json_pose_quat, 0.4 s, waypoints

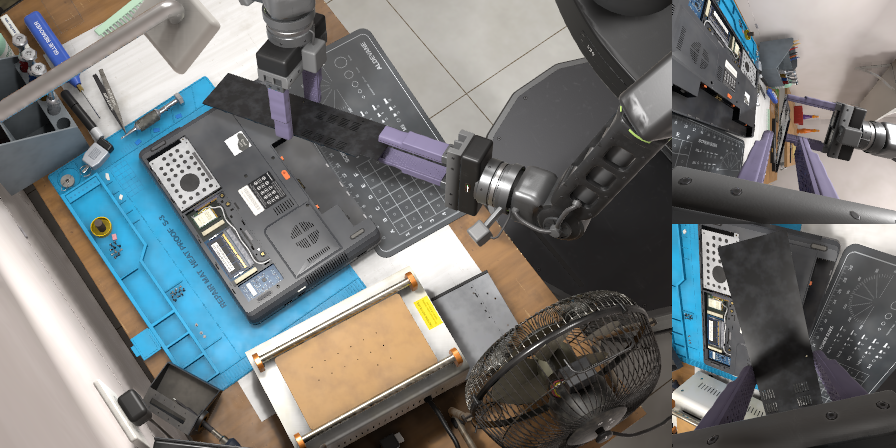R 602 -235 164, 19 30 -94, -86 -40 -31, 72. L 534 -107 182, 47 -87 -18, -19 -29 94, 30. Camera 918 375 1568, -17 -29 -94, -81 58 -3
{"right": {"position": [0.602, -0.235, 0.164], "rotation": [0.180, -0.838, 0.515, -0.005], "gripper": 0.072}, "left": {"position": [0.534, -0.107, 0.182], "rotation": [0.591, 0.763, 0.069, 0.252], "gripper": 0.030}}

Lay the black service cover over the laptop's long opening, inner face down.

{"right": {"position": [0.663, -0.239, 0.148], "rotation": [0.164, -0.808, 0.565, -0.033], "gripper": 0.068}, "left": {"position": [0.520, -0.094, 0.189]}}
